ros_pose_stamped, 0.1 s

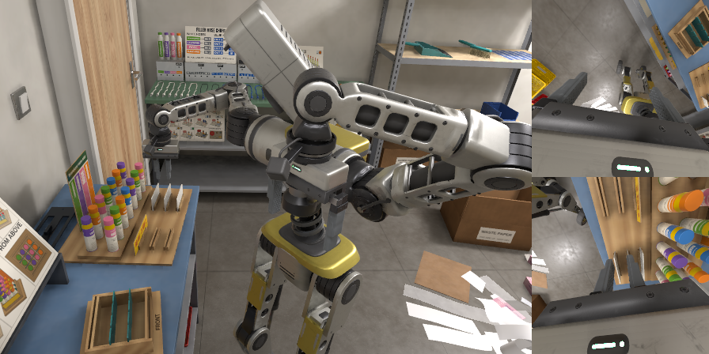R 168 -487 192, 0 0 -100, 78 -62 0, 23. L 320 246 493, 0 0 -100, 0 -100 0, 110. Base. Camera 719 570 865, -60 -62 -50, -74 67 6
right_pose: {position: {x: 0.1676, y: -0.4871, z: 0.1924}, orientation: {x: -0.900, y: -0.436, z: 0.000, w: 0.002}}
right_gripper: {position: 0.0230}
left_pose: {position: {x: 0.3204, y: 0.2456, z: 0.4933}, orientation: {x: 1.000, y: 0.000, z: 0.000, w: 0.000}}
left_gripper: {position: 0.1100}
base: {forward: 0.0000, left: 0.0000, turn_left: 0.000}

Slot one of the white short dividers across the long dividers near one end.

right_pose: {position: {x: 0.1306, y: -0.5109, z: 0.1624}, orientation: {x: -0.906, y: -0.424, z: 0.002, w: -0.003}}
left_pose: {position: {x: 0.3204, y: 0.2456, z: 0.4929}, orientation: {x: 1.000, y: 0.001, z: 0.000, w: 0.000}}
base: {forward: 0.0000, left: -0.0001, turn_left: 0.000}
